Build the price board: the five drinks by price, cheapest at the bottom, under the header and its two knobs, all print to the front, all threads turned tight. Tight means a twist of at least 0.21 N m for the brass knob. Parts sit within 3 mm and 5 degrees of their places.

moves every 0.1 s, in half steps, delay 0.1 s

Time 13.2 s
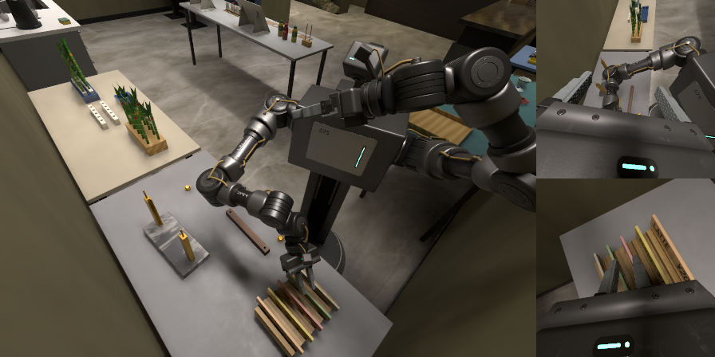C547 R538699313529577442413496451025e465656379 L524580372430557544568533565110e624577325

R476530441534476518500e567422449
R478526446528478518500
R482520460522484513500
R488512473515490508500
R491504486507496505500
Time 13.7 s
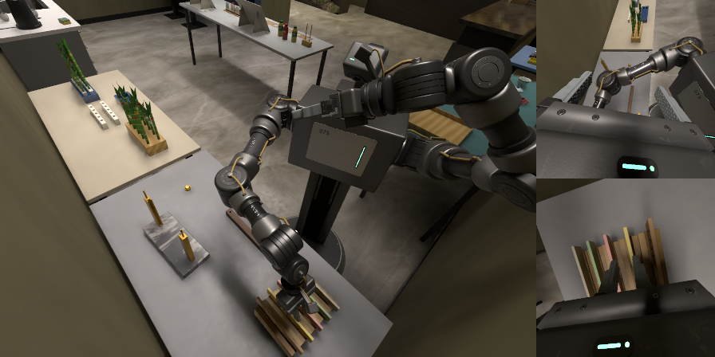C547 R533707299525593471425500434025e482641368 L525580371430557544568533565110e624577325

hold
hold
R500500500
hold
R500510500
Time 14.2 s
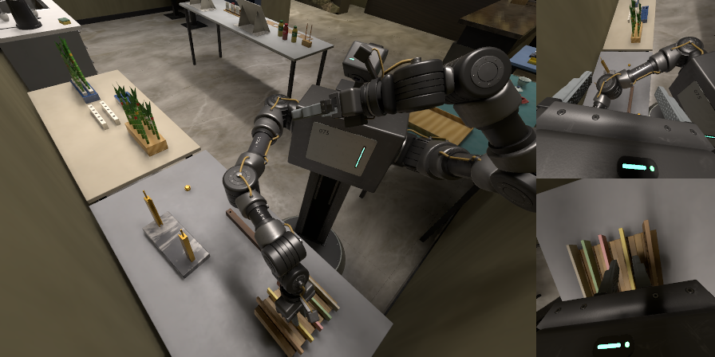C547 R532707297523594475426500432025e486640366 L524580372430557544568533565110e624577325

R500524500
R497540500
R500548500
R500548500
R500540500
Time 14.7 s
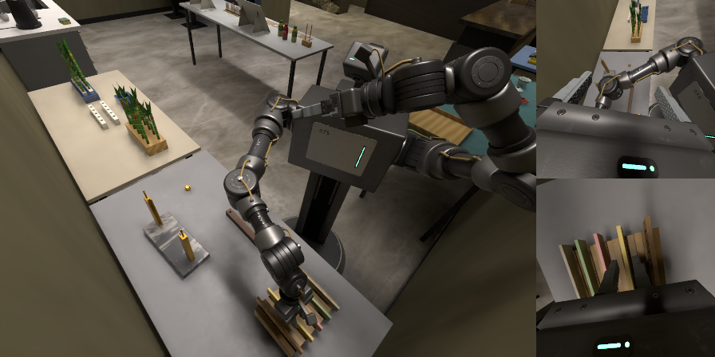C547 R532714297523594475426500432025e486644367 L524580372430557544568533565110e624577325

R500526500
hold
hold
hold
R500500500501500502475
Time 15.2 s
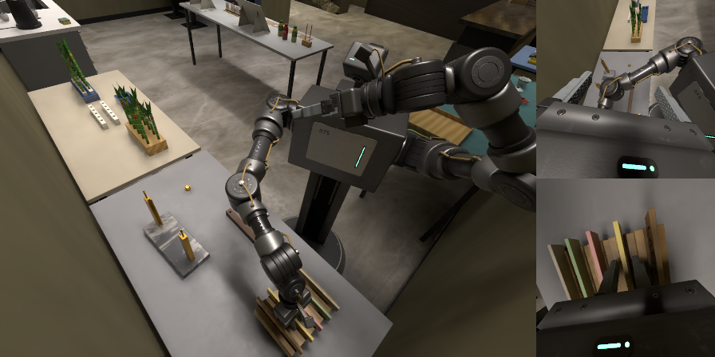C547 R532720297523594474426500432025e487647367 L525580372430557544568533565110e624577325

hold
R501500502500500500500
hold
hold
hold
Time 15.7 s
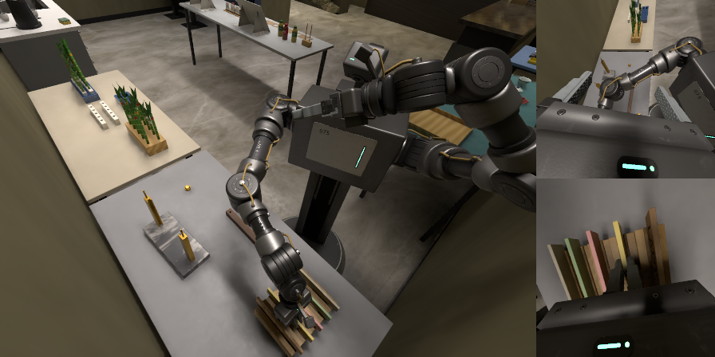C547 R532720297523594475426500432007e487647367 L525580372430557544568533565110e624577325

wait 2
R499480498
R494458502
R472434510
R450420521
R430414528500498500500e427430522
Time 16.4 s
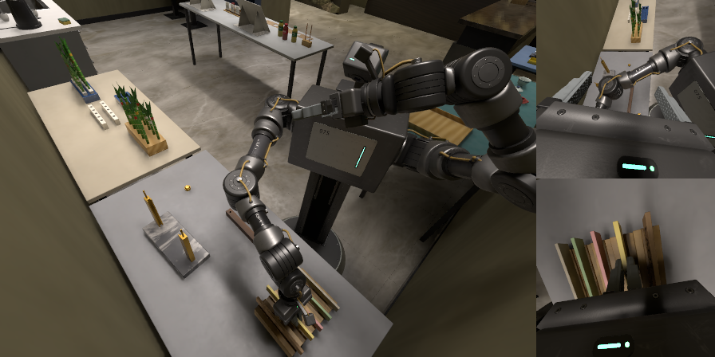C547 R531713298523594475426500433007e484643367 L525580371430557544568533565110e624577325

R422420532e423412533 Le502498499
R418422533e426412539
R419424534502498499500e434420543
R419422534e441428545
R419422534e446430548
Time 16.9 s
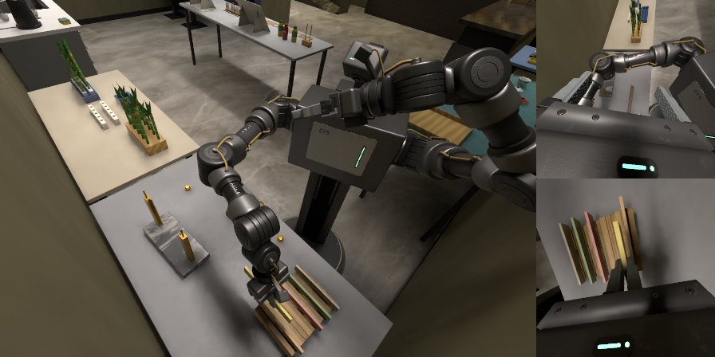C547 R511693305523594475427500432007e466624376 L524580372430557544568533565110e624577325

R419426537500498500500e450432553
R417426539
R417434544501498502500e457442557
R415438551503498500500e456446563
R417444557e455454567
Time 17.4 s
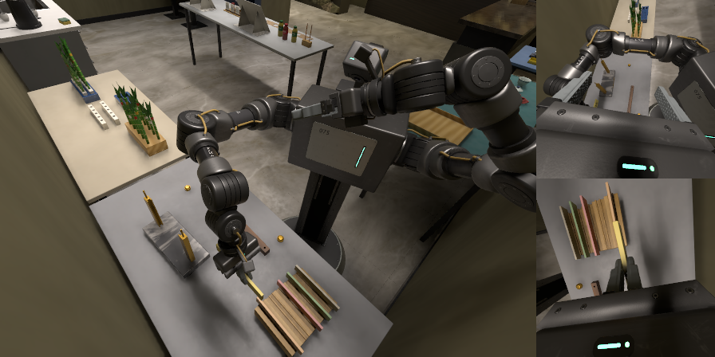C547 R490674314523594475428499431007e452608390 L524580372430557544568533565110e624577325

R417448563500498500500e456456574
R415454567500496500500e458460577
R416460571e461468578
R419466574e465468579
R420468576500498500500e468472582
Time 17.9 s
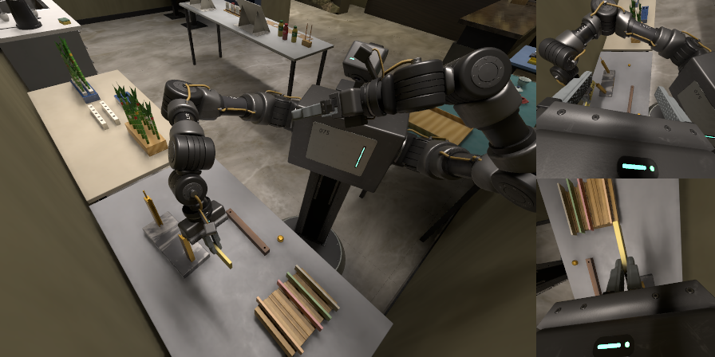C547 R469661330524594476430500429007e441597408 L524580372430557544568533565110e624577325

R420472578e471480580
R419478581501498502500e476480580
R424482583501498502500e479482578
R423484586e479490578
R425486587500498500500
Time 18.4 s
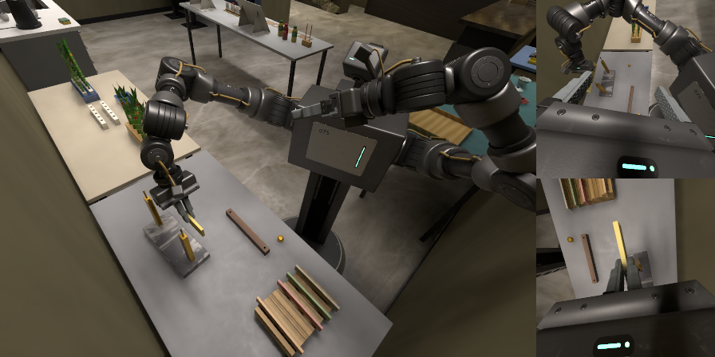C547 R448655350524594476431500428007e433592430 L524580372430557544568533565110e624577325

R425490587e487496571
R425492587503498500500e494490568
R429494586503498500500e496494564
R434496582501498502500
R441498573
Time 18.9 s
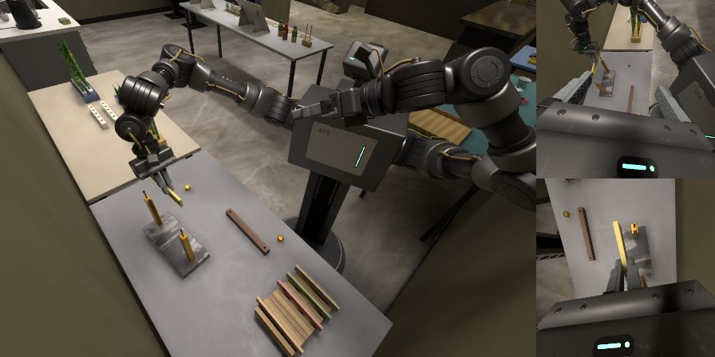C547 R429652372525594477432500427007e430591449 L524580372430557544568533565110e624577325

R456498556501498502500
R471500537
R487500516
hold
R500498500
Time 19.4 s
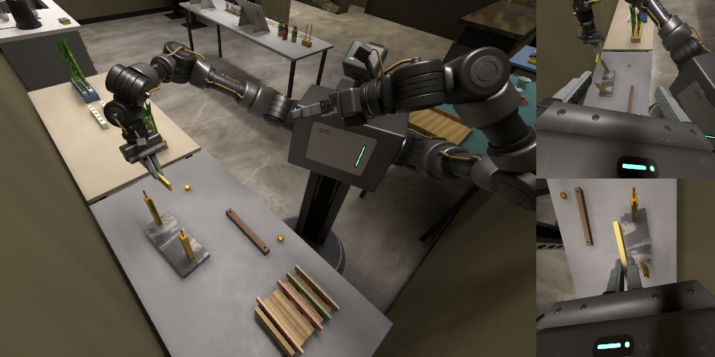C547 R418652385525594477433500426007e429592456 L524580372430557544568533565110e624577325

hold
hold
R506510485
R511522467501500502500
R517538443503500503500
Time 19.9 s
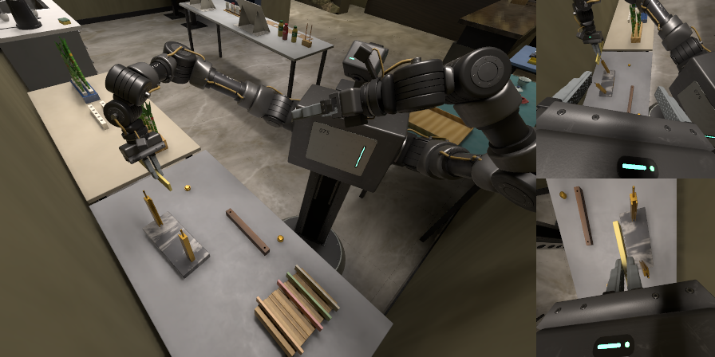C547 R419653384525594477433500426007e428592456 L524580372430557544568533565110e624577325

R522548424503502503500
R523554422503502503500
R521554432
R515550453500500503500
R508546472
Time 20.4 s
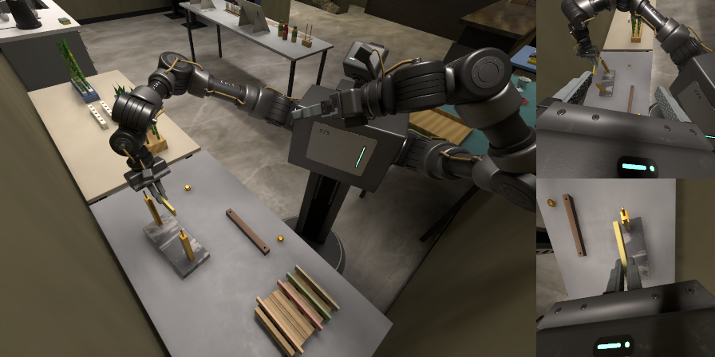C547 R424665368523595480432501426007e428595442 L524580371430557544568533565110e624577325

R504544486
R502544493500500500500
R502540499e490528498
R500532500e492524499
R500518500e494516500
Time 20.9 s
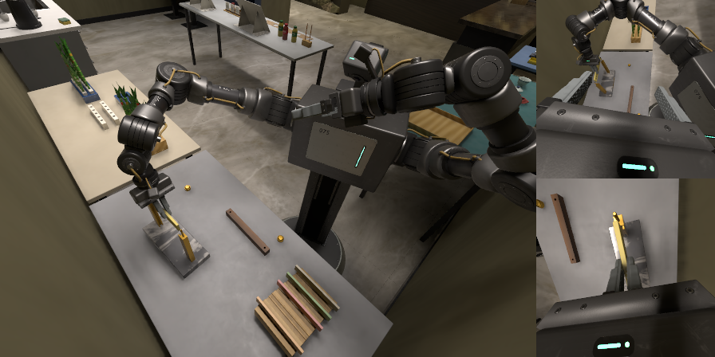C547 R425676363522595480433500426007e427601438 L524580372430557544568533565110e624577325

R500506500
hold
hold
hold
R500502500
R501506502
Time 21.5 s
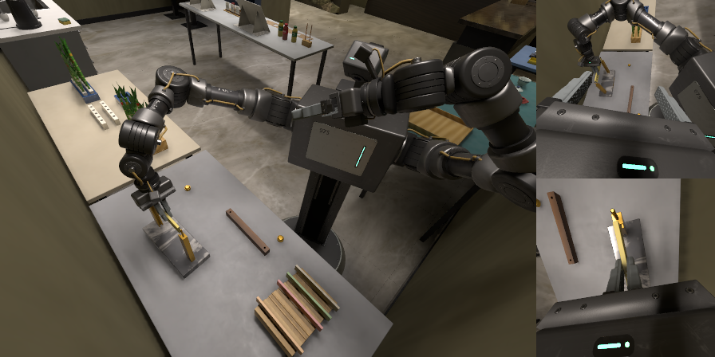C547 R425679364522595480432500426007e426604438 L524580372430557544568533565110e624577325

R501510502
R502512499
R502510499
R505506496
R505504496
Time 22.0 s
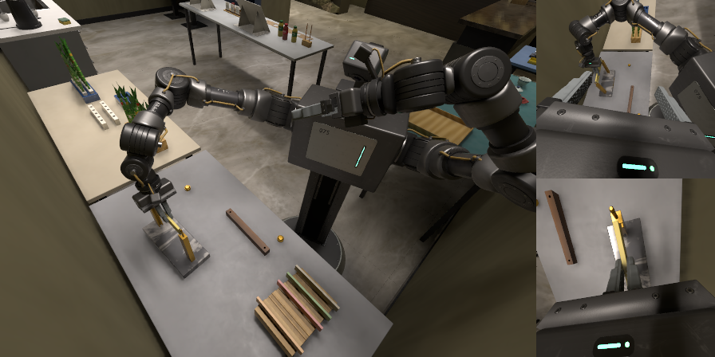C547 R425681363522595480432500426007e426605437 L524580372430557544568533565110e624577325

R503504497497500497500
R500504500496500495500
R498506501496500495500
R500506503497500497500
hold
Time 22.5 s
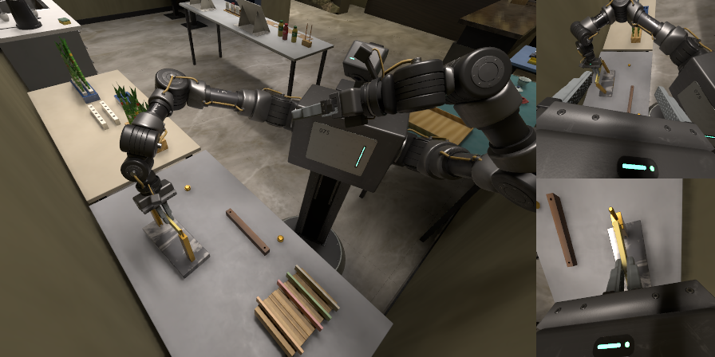C547 R426682363524595478432500426007e425606438 L524580372430557544568533565110e624577325

hold
hold
hold
R500518500
R500540500
R500570500
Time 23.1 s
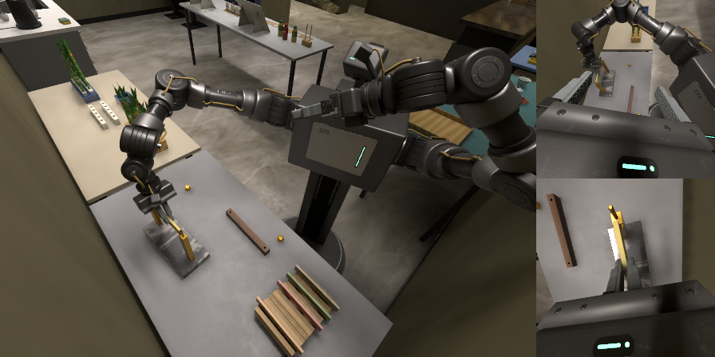C547 R426684363525594478432500426007e425607439 L525580372430557544568533565110e624577325

R500588500
R498602501e489560493
R498600501e491562492
R498596501
R500588500498500501500
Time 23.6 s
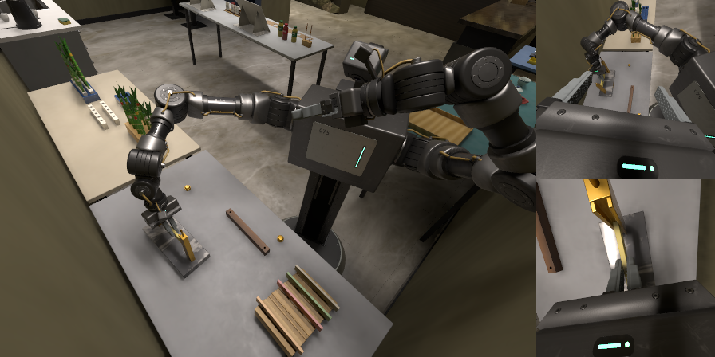C547 R425706363525594478432501426007e422620437 L524580372430557544568533565110e624577325

R501572502
R500550500
R500532500
R500520500
hold
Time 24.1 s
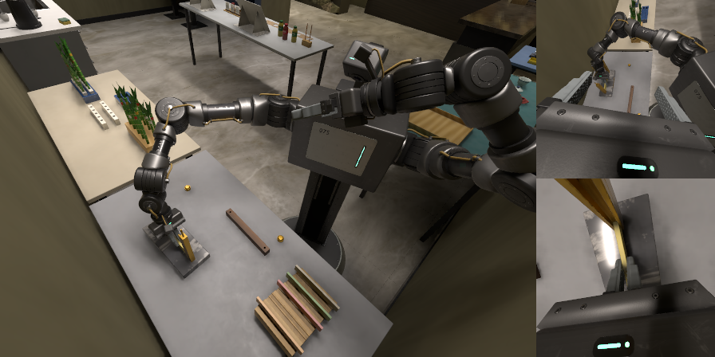C547 R425723363525594477432500426007e422629434 L524580372430557544568533565110e624577325

R500502500
hold
hold
R500502500500500500517
hold
hold
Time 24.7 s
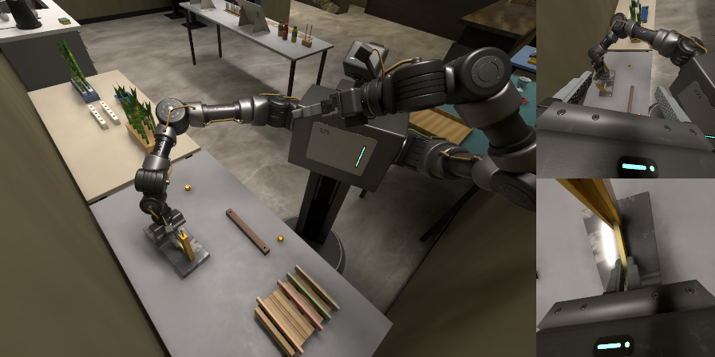C547 R425724363525594477432500426014e422630434 L525580372430557544568533565110e624577325

hold
R501488502
R501468502
R500438500
R502410499
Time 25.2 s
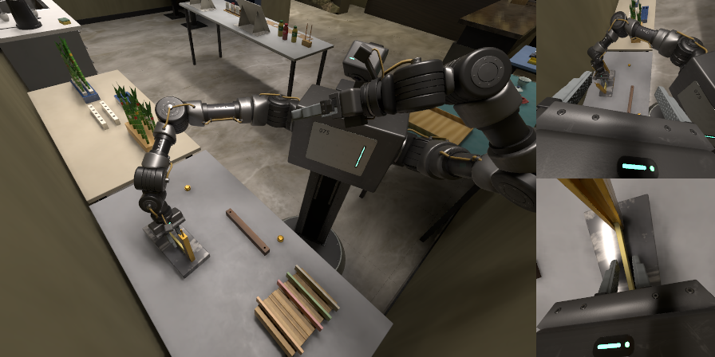C547 R425720363525594477432500426024e422628435 L524580372430557544568533565110e624577325

R502392499
R503384500
R501384502e509436511
R500382500
R502382499
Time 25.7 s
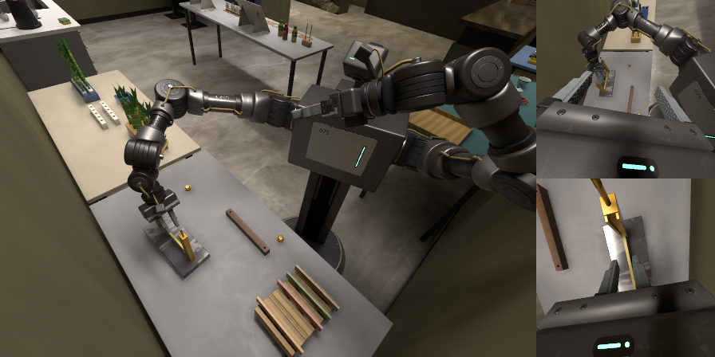C547 R425692363525594477432499426024e423615439 L524580372430557544568533565110e624577325

R502382499
R520398493
R555420482500502497500
R588450470
R604472465499502498500
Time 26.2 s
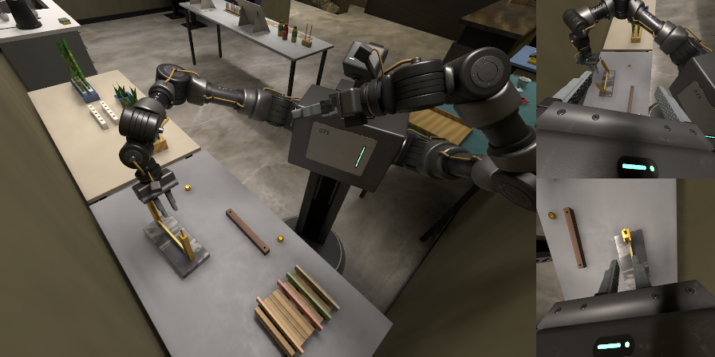C547 R432667361525594476432500427024e426602439 L524580372430557544568533565110e624577325

R610486462
R611492464499502498500e513488466
R611498464497502497500e515488461
R611504464
R611512464497502497500
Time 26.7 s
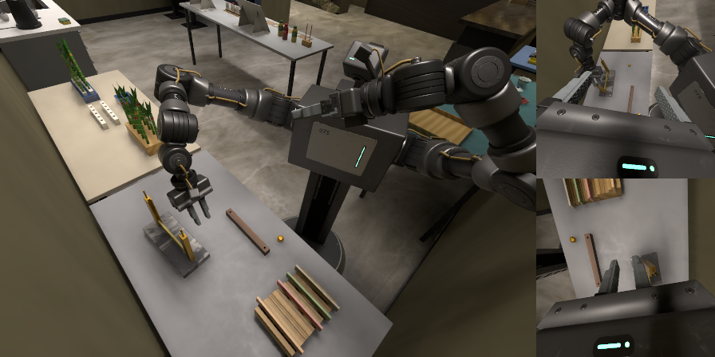C547 R460664352525593475430500428024e429599432 L524580372430557544568533565110e624577325

R610520462
R608528464497502497500
R608532464
R604538465497502497500
R602544466e540512424
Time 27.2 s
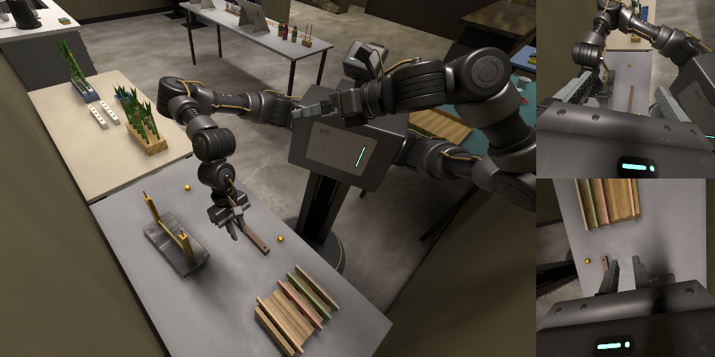C547 R488671343526593473429500429024e435600416 L524580372430557544568533565110e624577325

R601548467499502498500
R601550467499502498500
R599554468
R598556467497502497500
R595558470
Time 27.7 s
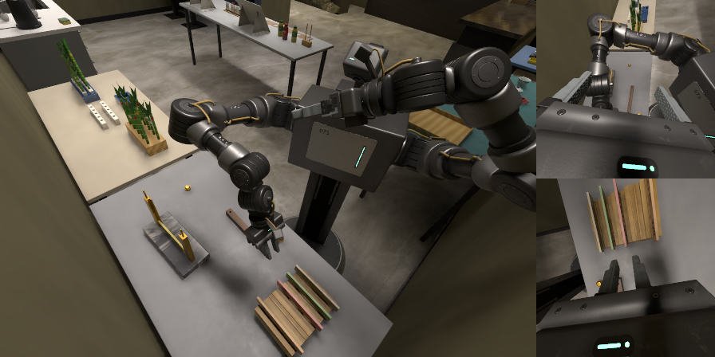C547 R514684335527592472428500430024e447605395 L525580372430557544568533565110e624577326

R595560470499502498500
R592562469497502500500e569538433
R593564471e575542437
R590564471497502500500e577544443
R590566471497502497500
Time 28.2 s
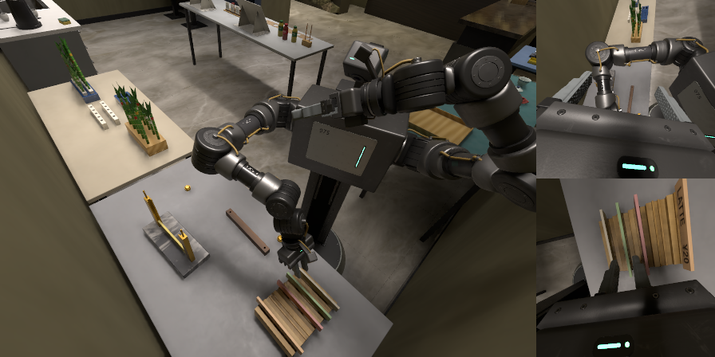C547 R538699328528592471427500431024e465616378 L525580372430557544568533565110e624577325

R586564472
R577560474499502498500
R564548480
R544534487
R525520492
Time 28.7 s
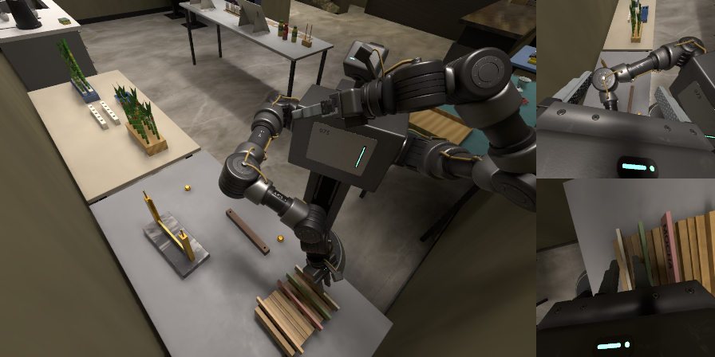C547 R557714321528591470426500432024e484628367 L525580371430557544568533565110e624577325

R510508497
hold
hold
hold
R500516500
R498534501
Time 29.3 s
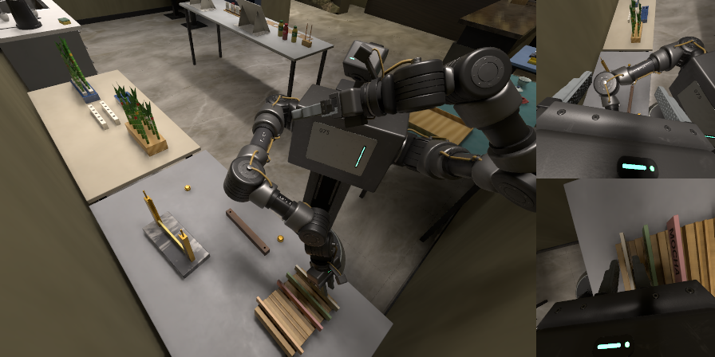C547 R559716320528591469426500432024e487631366 L524580372430557544568533565110e624577325

R498550501
R498552501
R498546501
R500534500
R500518500
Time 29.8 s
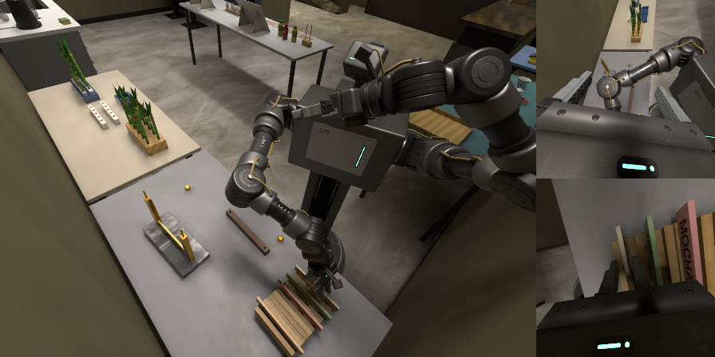C547 R559726321528591469426500432024e488638366 L524580372430557544568533565110e624577325

hold
hold
R500500500499500498476
R500500500
hold
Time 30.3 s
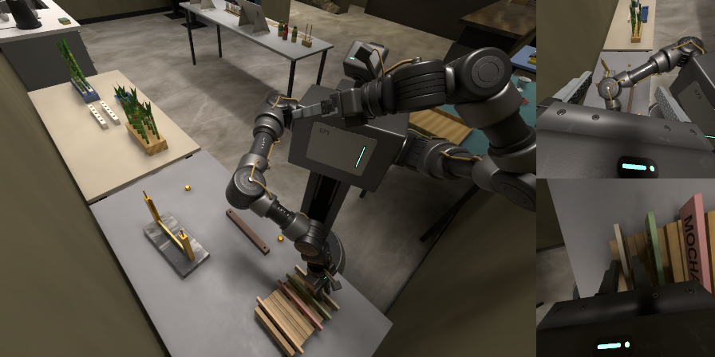C547 R559729320529591469426500432018e488640366 L525580372430557544568533565110e624577325

hold
hold
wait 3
R498480501
R493456504
R471432509
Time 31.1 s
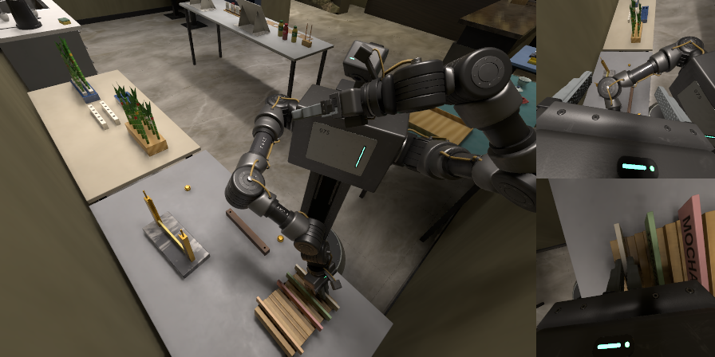C547 R559726321529590469426500433007e488640366 L524580371430557544568533565110e624577325

R449422517
R430418523501498502500e432430528
R420420526e430428535
R417420529
R417420529
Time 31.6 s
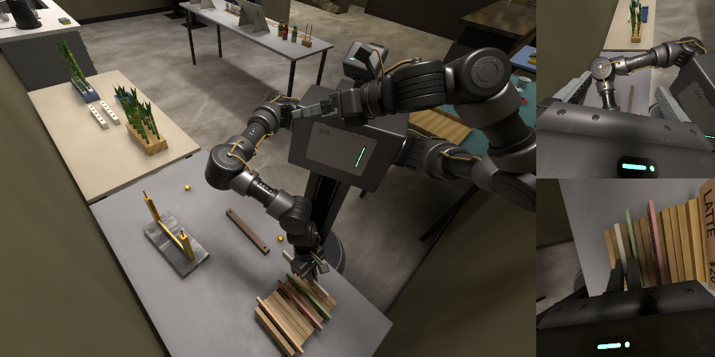C547 R544707325529591469427500432007e474625371 L524580372430557544568533565110e624577325

R417424529501498502500
R417422529
R417424529501498502500
R415424527503498500500
R413428527e444448573
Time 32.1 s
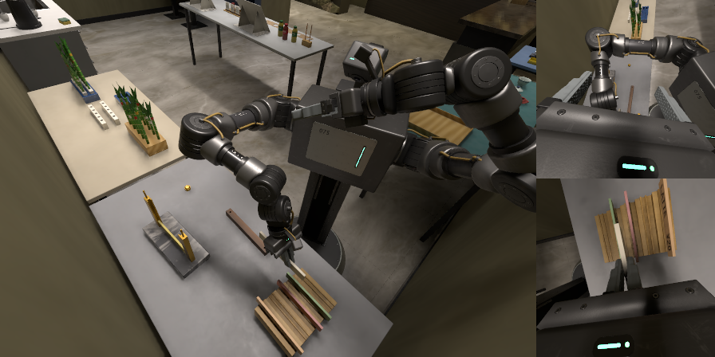C547 R523687332528591470428499431007e456610386 L524580372430557544568533565110e624577325

R410430529503498500500
R409436532
R407438532500498500500
R404444532501498502500
R399448533501498502500
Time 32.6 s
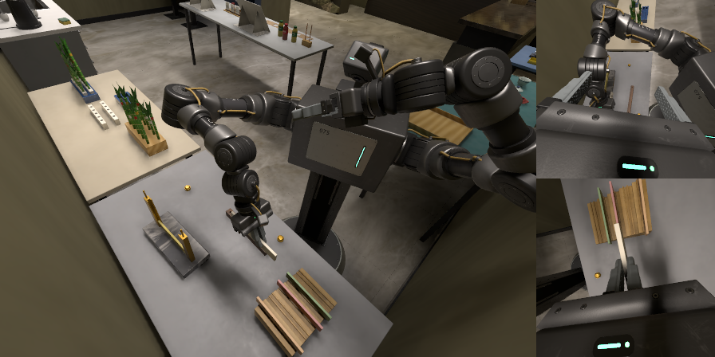C547 R500670340529591471429500430007e441600406 L525580372430557544568533565110e624577325

R397456533501498502500
R396464535501498502500
R395470534501498502500e474492569
R392476536501498502500e479494565
R389486536501498502500e481498558
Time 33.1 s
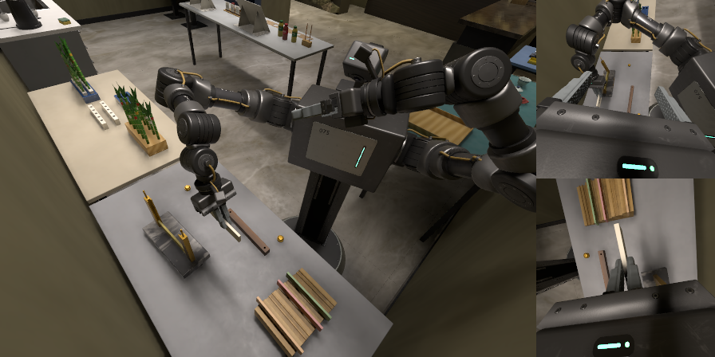C547 R473660348529592472430500429007e432598425 L524580372430557544568533565110e624577325

R389494536501498502500
R391498535501498502500
R389500536501498502500
R389500536501498502500
R392506536501498502500e500492521
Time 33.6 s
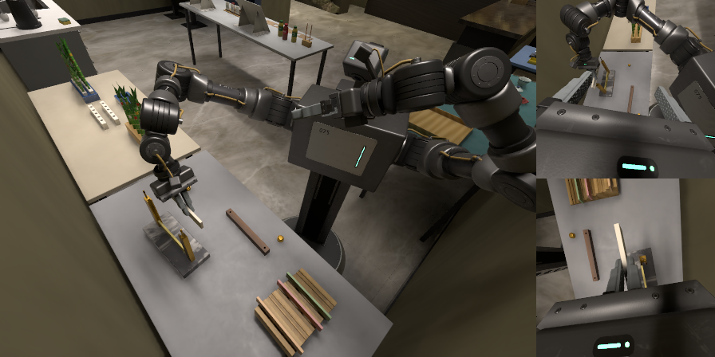C547 R444659357529592473432500427007e428599438 L524580372430557544568533565110e624577325

R405522533
R424538525
R456552513
R484554503
R500554500
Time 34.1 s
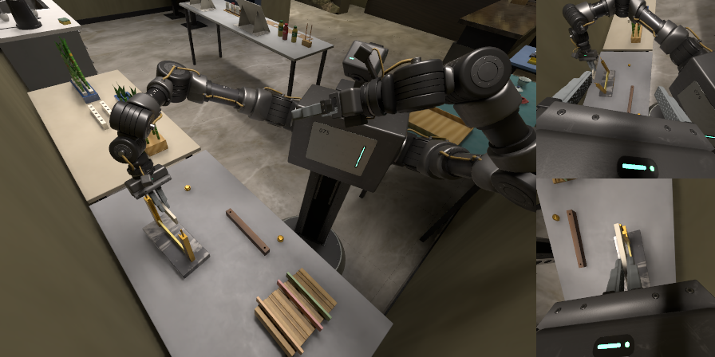C547 R426667363529592474432500427007e426601441 L524580372430557544568533565110e624577325

R503546500
R500540500
R500534500
R500522500
hold
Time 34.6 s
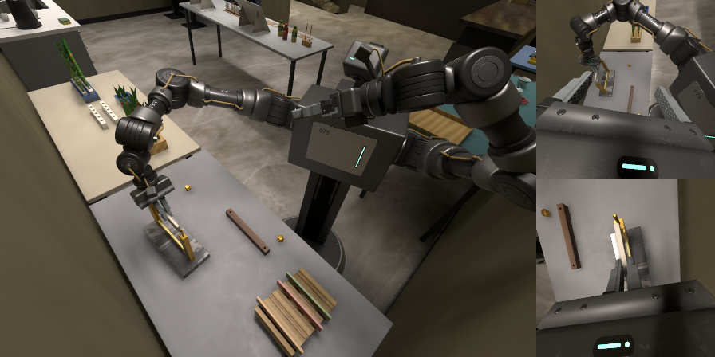C547 R426678363529592474432500427007e424607441 L524580372430557544568533565110e624577325

hold
hold
hold
hold
R500504500
R502508499
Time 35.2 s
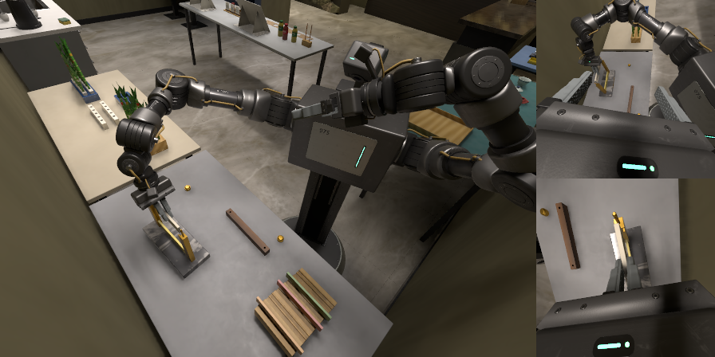C547 R426679363529592474432500427007e424608442 L524580372430557544568533565110e624577325

R502512499
R502512499
R502508499
R505504496
R505502496499500498500
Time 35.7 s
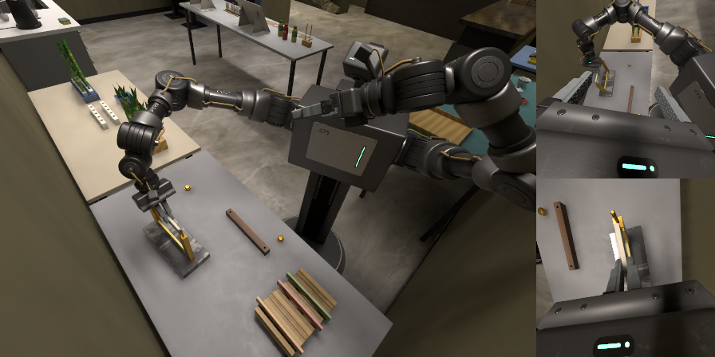C547 R426681363529592474432500427007e424609441 L524580372430557544568533565110e624577325

R502504499497500497500
R500506500495500497500
R498508501495500497500
hold
hold
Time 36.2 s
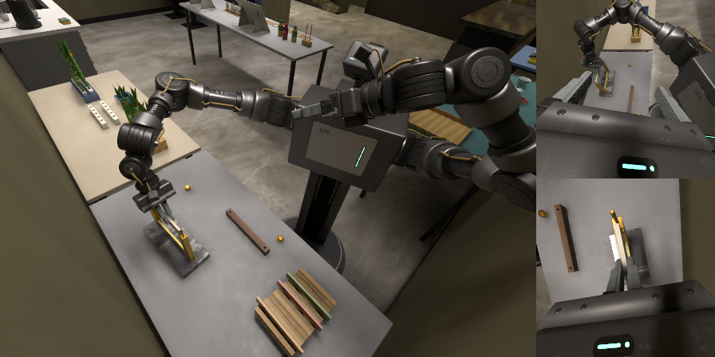C547 R426682362531591471432499427007e423611443 L524580372430557544568533565110e624577325

R501500502
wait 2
R500520500
R500544500
R500574500
R500592500
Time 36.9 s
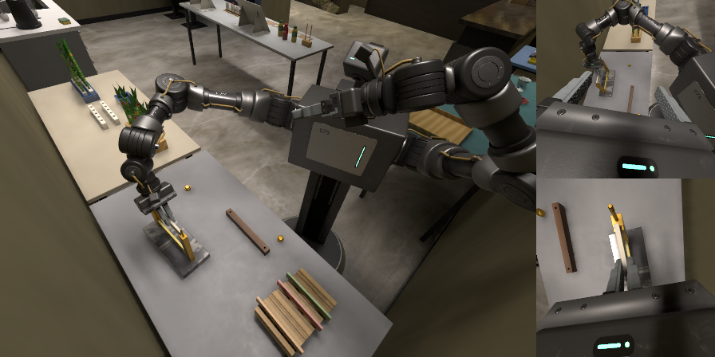C547 R426687363531591471432500426007e423613443 L525580372430557544568533565110e624577325

R498600501500500500500
R498596501e499538483
R500576500500500500500e500530484
R503554500
R503534500
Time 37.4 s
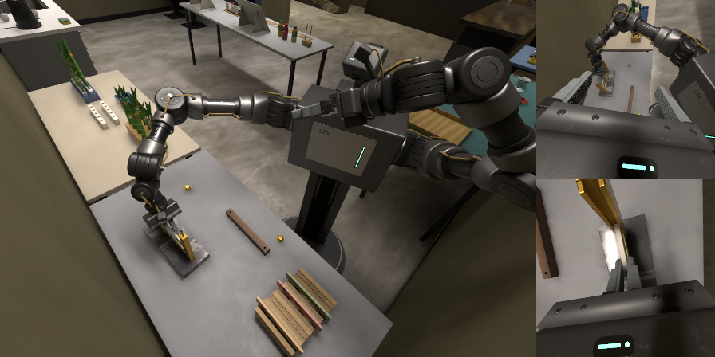C547 R426710363532591472432500426007e422623439 L524580372430557544568533565110e624577326

R500520500
R500510500
R500502500
hold
hold
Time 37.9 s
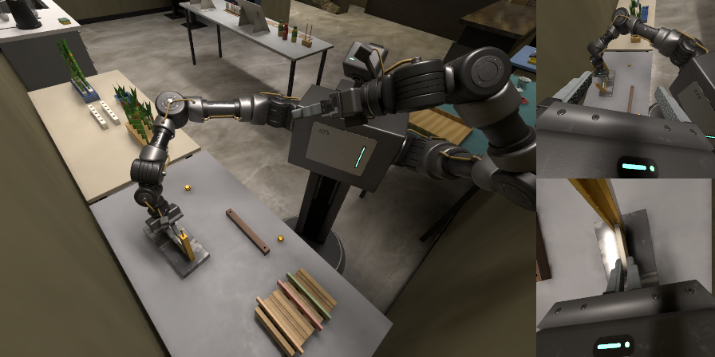C547 R426715363531590471432500426007e421626439 L525580372430557544568533565110e624577326

R500502500500500500517
hold
hold
hold
R500496500
R500480500
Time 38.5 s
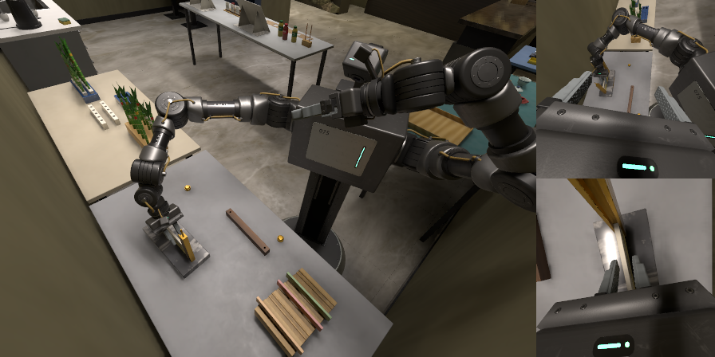C547 R426715363531590471432500426024e421626439 L524580372430557544568533565110e624577325

R500458500
R500426500
R501404502
R503388500
R503388500
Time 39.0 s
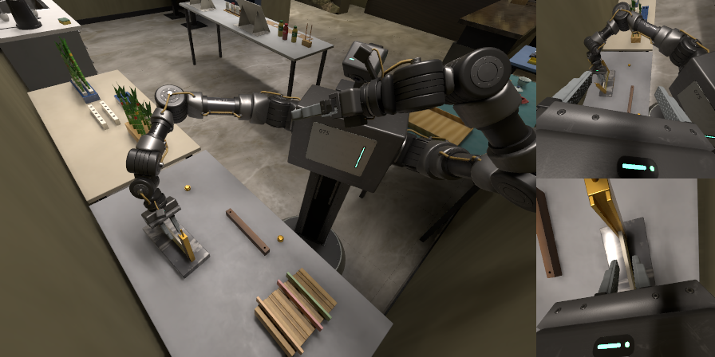C547 R426702363531590471432500426024e422620441 L524580372430557544568533565110e624577325

R502384499
R503388497
R514394488e516442491
R530408477e519446482
R555434456499500498500
